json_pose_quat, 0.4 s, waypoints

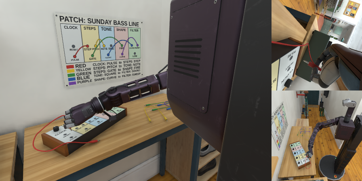R 398 333 108, 48 78 -41, -85 52 0, 0, tips 15 29 90, 16 45 92, 6 37 52, -9 36 47, -18 35 43. Base. Camera -157 222 378, 92 -26 -28, -28 -96 -2
{"arm": {"position": [0.398, 0.333, 0.108], "rotation": [0.474, -0.409, 0.733, 0.266], "gripper": 0.000, "thumb": [0.015, 0.029, 0.090], "index": [0.016, 0.045, 0.092], "middle": [0.006, 0.037, 0.052], "ring": [-0.009, 0.036, 0.047], "little": [-0.018, 0.035, 0.043]}, "base": [0.000, 0.000, 0.000]}

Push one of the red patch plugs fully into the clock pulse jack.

{"arm": {"position": [0.398, 0.333, 0.105], "rotation": [0.473, -0.409, 0.734, 0.265], "thumb": [0.016, 0.034, 0.088], "index": [0.017, 0.040, 0.089], "little": [-0.018, 0.036, 0.043]}}
